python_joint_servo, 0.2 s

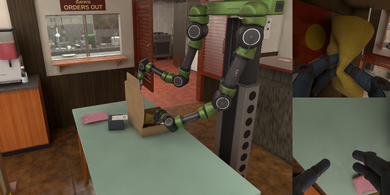R joints 59 12 99 -19 -77 -129, 350 -672 185, 24 0 -97, 26 96 6, 37, tips 0 -27 146, 12 27 147, -12 27 147. L joints -37 10 54 117 -64 54, 392 -248 85, -1 -87 -49, -3 -49 87, 0, tips 0 8 144, 12 -8 147, -12 -6 146. Torso joints 737. Base. Camera 1082 1131 805, -38 -86 -34, -91 42 -2
right.servo_j([1.021, 0.206, 1.733, -0.325, -1.346, -2.260])
right.gripper.move(0.037)
right.move_thumb(0.000, -0.027, 0.146)
right.move_index(0.012, 0.027, 0.147)
right.move_middle(-0.012, 0.027, 0.147)
left.servo_j([-0.647, 0.179, 0.941, 2.045, -1.122, 0.934])
left.gripper.move(0.000)
left.move_thumb(0.000, 0.008, 0.144)
left.move_index(0.012, -0.008, 0.147)
left.move_middle(-0.012, -0.006, 0.146)
torso.move(0.737)
base.move(0.000, 0.000, 0.000)

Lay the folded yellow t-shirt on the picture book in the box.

left.servo_j([-0.639, 0.219, 0.814, 2.170, -1.250, 0.814])
left.move_thumb(0.000, -0.017, 0.129)
left.move_index(0.012, 0.014, 0.134)
left.move_middle(-0.012, 0.015, 0.135)
